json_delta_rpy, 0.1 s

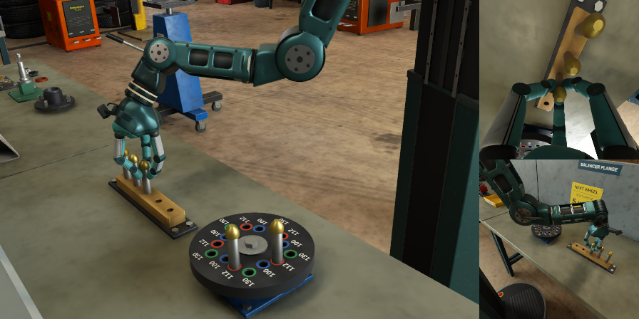R 519 -132 83, 0 0 -100, -97 -26 0, 11, tips 0 -13 152, 13 7 152, -11 7 152. Base. Camera 533 810 547, -20 -88 -44, -97 25 -5

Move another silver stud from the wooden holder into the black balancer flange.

{"arm": {"position": {"x": -0.4, "y": 1.0, "z": 13.7}, "rotation": {"roll": 0.0, "pitch": 0.1, "yaw": 0.5}, "grip": 0.13, "thumb": {"thumb_x": 0.0, "thumb_y": -6.3, "thumb_z": 5.6}, "index": {"index_x": 5.8, "index_y": 2.9, "index_z": 7.7}, "middle": {"middle_x": -6.7, "middle_y": 2.8, "middle_z": 7.7}}}
